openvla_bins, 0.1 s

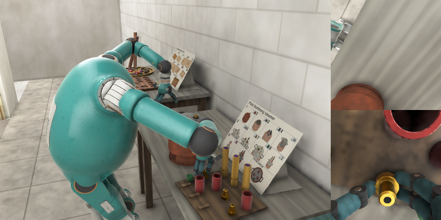R 172 285 1263, 2 93 37, -69 28 -67, 22, tips 0 -20 145, 12 19 146, -12 19 146. L 0 -15 1611, 1 92 39, 67 -30 68, 126, tips 0 95 132, 12 -93 134, -12 -93 134. Base. Camera 769, -2 -93 -37

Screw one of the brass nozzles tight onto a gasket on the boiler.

128 114 123 128 128 128 14 128 128 128 128 128 128 128 128 128 128 128 128 128 128 128 255 128 128 128 128 128 128 128 128 128 128 128 128
